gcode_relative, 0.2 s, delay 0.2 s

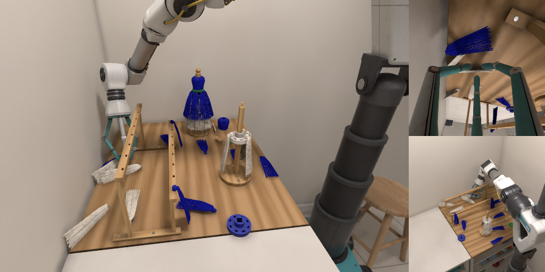R 16 -820 44, 40 13 -91, -2 99 13, 27, tips 0 -21 199, 17 10 199, -17 10 199. Base. Camera 683 -514 518, -87 -3 -49, -4 100 1

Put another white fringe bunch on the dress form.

G91 G1 X0.0 Y0.6 Z-0.3 A-0.2 B0.2 C0.1 S27.3
